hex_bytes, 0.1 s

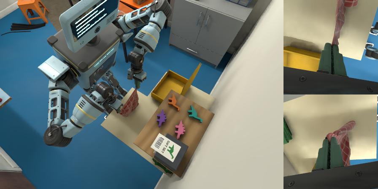R -174 901 366, 17 98 -12, -78 21 59, 2. L -57 904 533, 0 95 -32, -79 20 58, 2. Base. Camera 1936, -3 89 46, 100 3 0

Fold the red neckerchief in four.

800800800800800800FFF800800800800800800FA4800800800
